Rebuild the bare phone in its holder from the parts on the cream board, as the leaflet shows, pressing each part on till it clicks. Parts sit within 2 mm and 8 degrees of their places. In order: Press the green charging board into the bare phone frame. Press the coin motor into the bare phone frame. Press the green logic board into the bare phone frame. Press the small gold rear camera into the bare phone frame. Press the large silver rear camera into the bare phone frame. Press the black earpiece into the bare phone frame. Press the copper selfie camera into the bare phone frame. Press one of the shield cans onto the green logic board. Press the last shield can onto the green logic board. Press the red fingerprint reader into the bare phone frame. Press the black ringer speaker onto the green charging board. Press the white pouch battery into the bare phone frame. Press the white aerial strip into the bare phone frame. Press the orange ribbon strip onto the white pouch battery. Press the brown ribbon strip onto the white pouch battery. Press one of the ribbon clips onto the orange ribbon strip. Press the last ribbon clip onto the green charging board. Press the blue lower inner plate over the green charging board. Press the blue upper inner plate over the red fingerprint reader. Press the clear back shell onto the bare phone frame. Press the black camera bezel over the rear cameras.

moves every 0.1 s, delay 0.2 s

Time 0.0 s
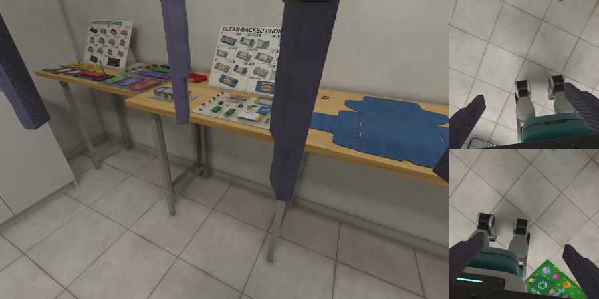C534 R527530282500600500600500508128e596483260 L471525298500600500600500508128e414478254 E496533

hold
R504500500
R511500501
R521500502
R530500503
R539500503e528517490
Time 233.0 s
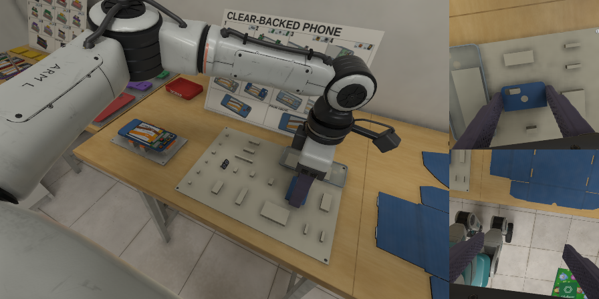C546 R591526240500600500588500453128e611494177 L541607320500600500454500411069e467528326 E528546

L492472503
L479472509
L466476515
L457486519
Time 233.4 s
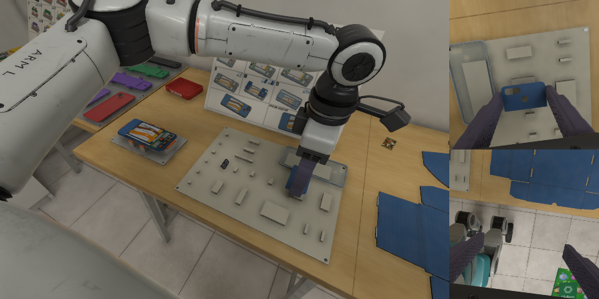C546 R591526240500600500588500453128e611494177 L539596321500600500454500411069e465523326 E528546

L453495520e453498505
L451500521e453499502
L451500522e453501499
L451500522e453503496
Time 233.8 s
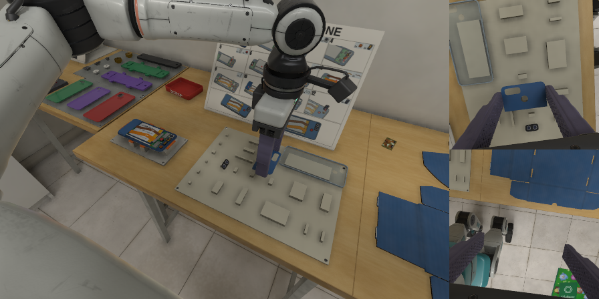C546 R591526240500600500588500453128e611494177 L517592330501600500454501411069e441520329 E528546

L451500521
L451501521
L451500522
L451500521
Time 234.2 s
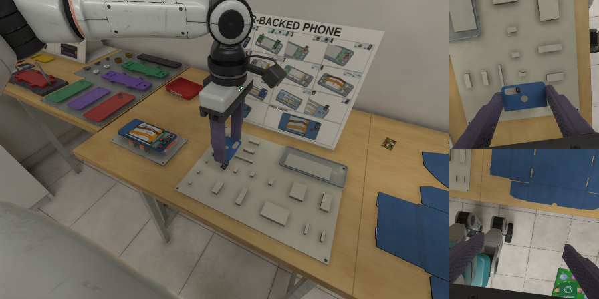C546 R591526240500600500588500453128e611494177 L495592340501600500454500411069e421523326 E528546

L452500521e464505485
L452501522e468503484
L453501521
L457504519
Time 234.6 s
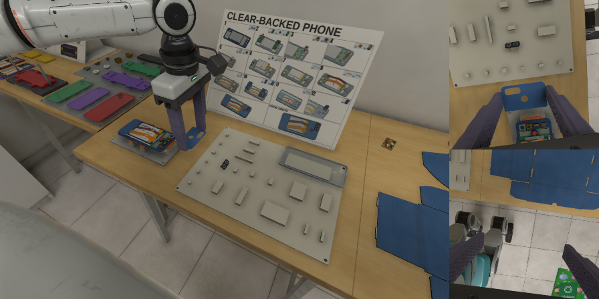C546 R591526240500600500588500453128e611494177 L474592349500600500454500411069e405526319 E528546

L464508516
L476513511
L488515506
L495512502
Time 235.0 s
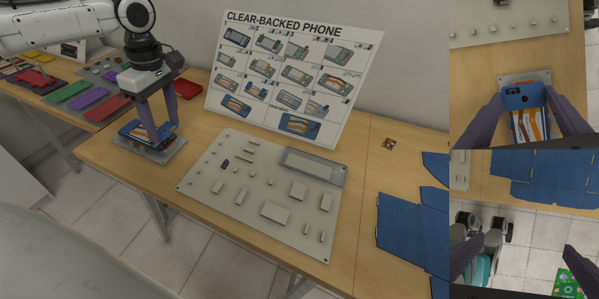C546 R591526240500600500588500453128e611494177 L458595356500600500454500411069e396529314 E528546

L499508500
hold
hold
hold
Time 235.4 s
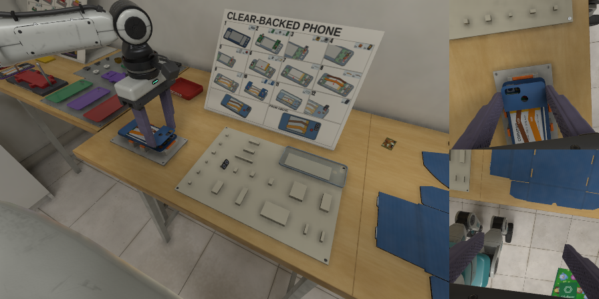C546 R591526240500600500588500453128e611494177 L457599356500600500454500411069e395530314 E528546

L500504500
L499507500500501500500
L499508500
L500506500
L500506500
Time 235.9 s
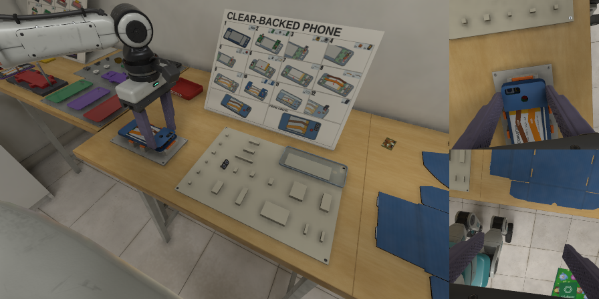C546 R591526240500600500588500453128e611494177 L457601356500600500453500412069e395531314 E528546

L500507500
L500508500
L500512500
L500512500
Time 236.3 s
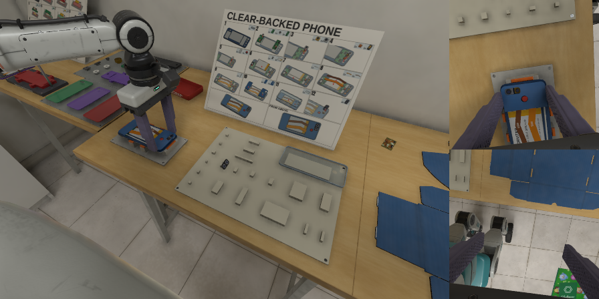C546 R591526240500600500588500453128e611494177 L457603357500600500453500412069e395532314 E528546

hold
hold
L500507500
L500502500500500499510
L500501500500500499506
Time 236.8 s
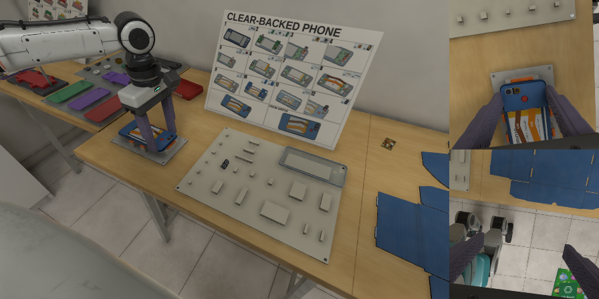C546 R591526240500600500588500453128e611494177 L457603357500600500453500412069e396532315 E528546

hold
hold
L500501500500500500500
L500500500
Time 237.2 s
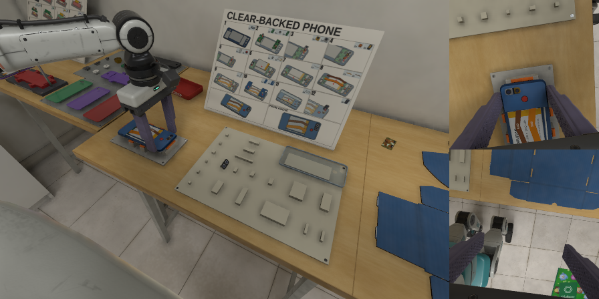C546 R591526240500600500588500453128e611494177 L457603356500600500453500412079e395532314 E528546

hold
hold
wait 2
L500493500
L502485500
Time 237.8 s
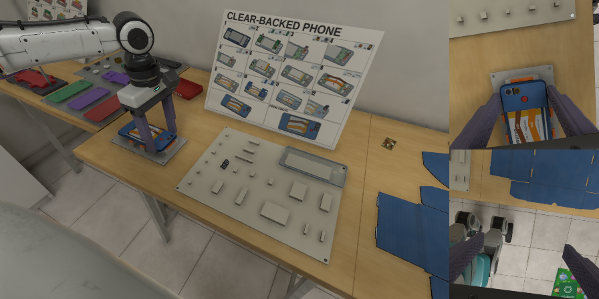C546 R591526240500600500588500453128e611494177 L457603356500600500453500412075e395532314 E528546

L509478499e504490502
L519476497500500500512
L533481494
L545489492
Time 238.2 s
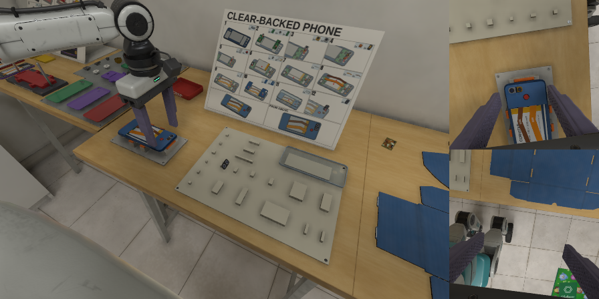C546 R591526240500600500588500453128e611494177 L461594356500600500453500412075e398528315 E528546

L552496491
L554499490e540490518
L554500489
L554500490
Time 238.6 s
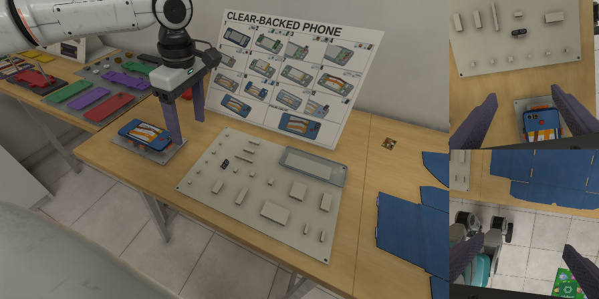C546 R591526240500600500588500453128e611494177 L482592352500600499453499412087e413524323 E528546

L554501490
L554500491e547495508
L554500490e550496505
L554500490e549497501
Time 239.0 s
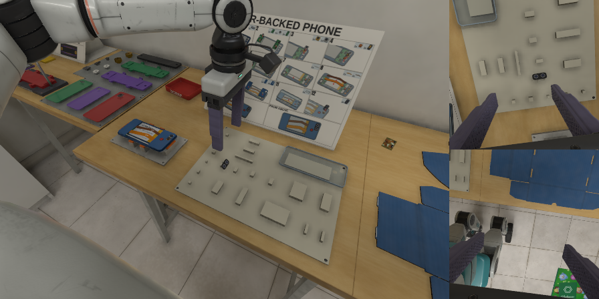C546 R591526240500600500588500453128e611494177 L506592348499600499453499412087e434522329 E528546

L554500490
L554500491
L554500491
L554502491
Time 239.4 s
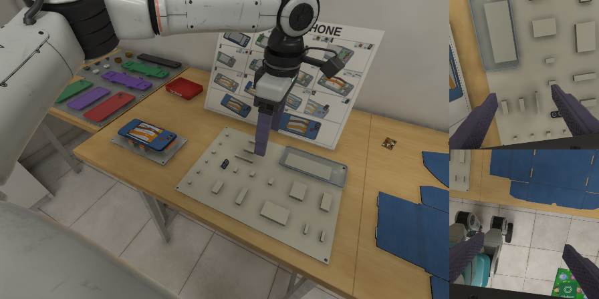C546 R591526240500600500588500453128e611494177 L530591343499600499453499412087e457522328 E528546

L549507491e548506484
L541514493e541508483
L527519496
L513522499
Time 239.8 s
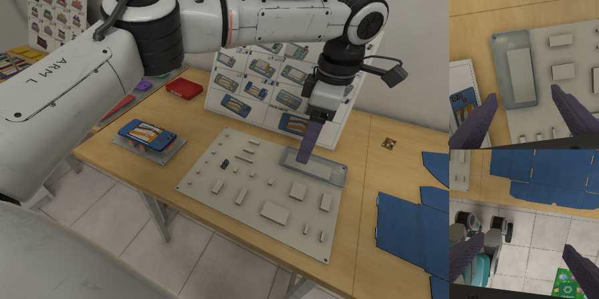C546 R591526240500600500588500453128e611494177 L551595339499600499453499412087e479525321 E528546

L504518501
L501511501
hold
L499501501
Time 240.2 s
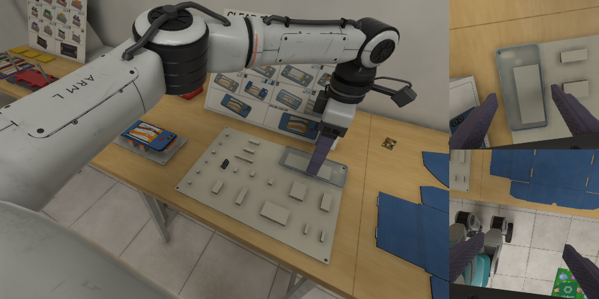C546 R591526240500600500588500453128e611494177 L555602339500600499453499412087e483530319 E528546

hold
hold
L501505500
L501510500
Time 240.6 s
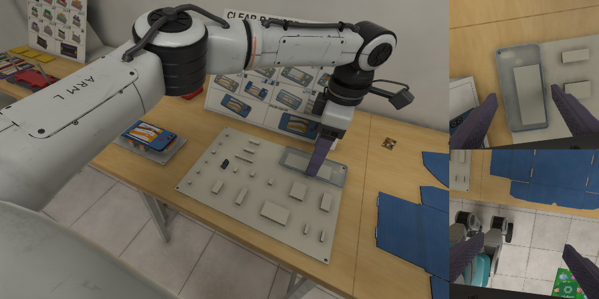C546 R591526240500600500588500453128e611494177 L555602339500600500453500412087e482530320 E528546

L501511500
L501509500
L500507500
L500505500
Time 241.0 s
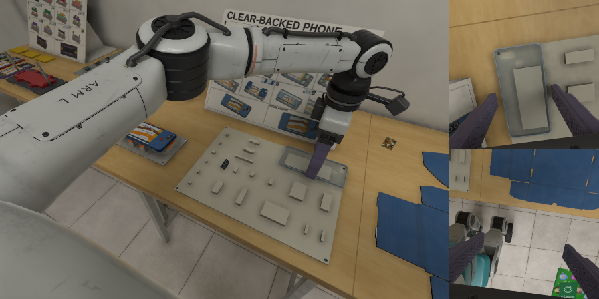C546 R591526240500600500588500453128e611494177 L555606339500600500453500412087e483532320 E528546

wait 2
L500500500500500500460
L500500500500500500460
L500500500500500500460
hold
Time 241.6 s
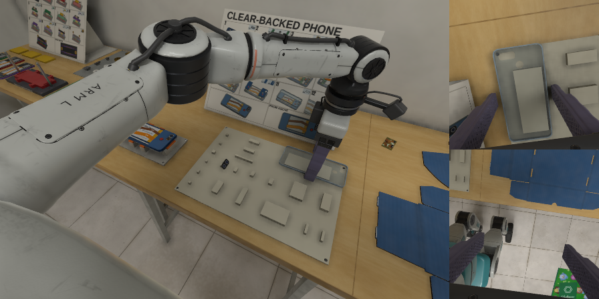C546 R591526240500600500588500453128e611494177 L555608339500600500453500412087e483533320 E528546

L500500500500500500460
L500500500500500500490
L500500500500500500490
L500500500500500500490
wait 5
L500493500
L499484500
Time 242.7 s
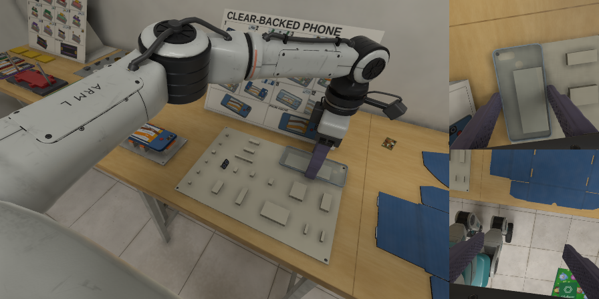C546 R591526240500600500588500453128e611494177 L555608339500600500453500412074e483533320 E528546

L496475501
L491470502e490480503
L476471505
L461477509
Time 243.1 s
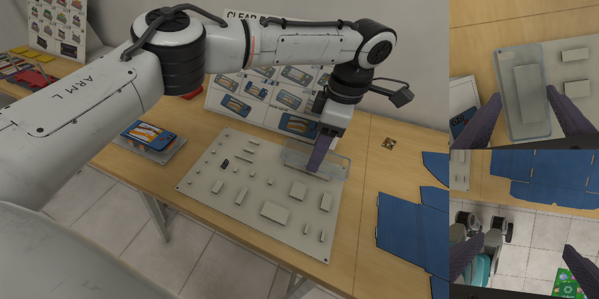C546 R591526240500600500588500453128e611494177 L553598339500600500453500412074e480527320 E528546

L451487511
L447495511
L446500511e447495510
L446501512
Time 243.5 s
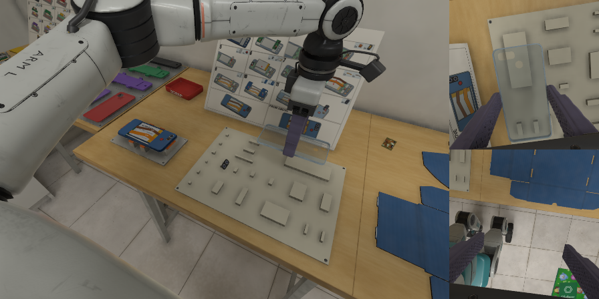C546 R591526240500600500588500453128e611494177 L534591344501600500453501412074e460523327 E528546

L445500512
L445500512
L446500512e453501496
L446500512e454501493
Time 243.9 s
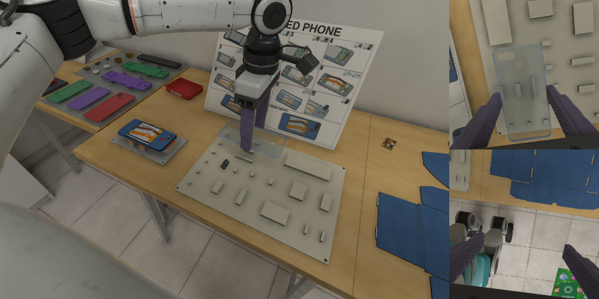C546 R591526240500600500588500453128e611494177 L510592349501600500453500412074e437523329 E528546

L446500512e455502490
L446500512
L447500511
L447500511
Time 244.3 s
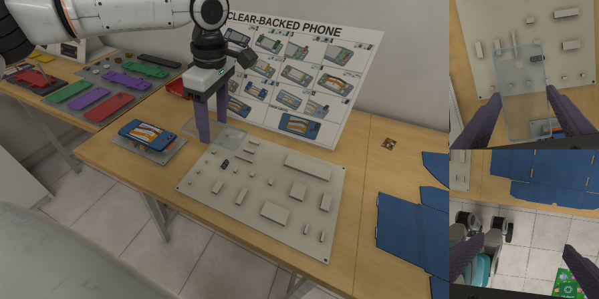C546 R591526240500600500588500453128e611494177 L486591354501600500453500412074e416524325 E528546

L446500512500501501500
L447501512
L449502512e472505482
L452504511e475505482
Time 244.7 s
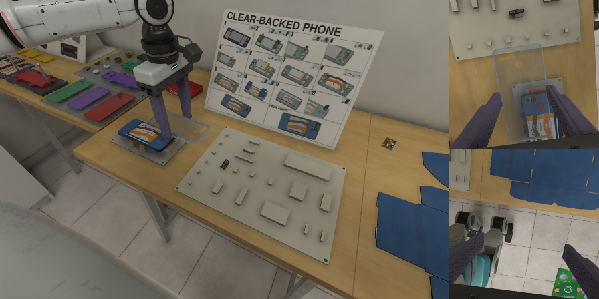C546 R591526240500600500588500453128e611494177 L463592359501600500452500412074e400528317 E528546

L462509508e481508486
L474515505e487508490
L486515503e494504495
L496512501
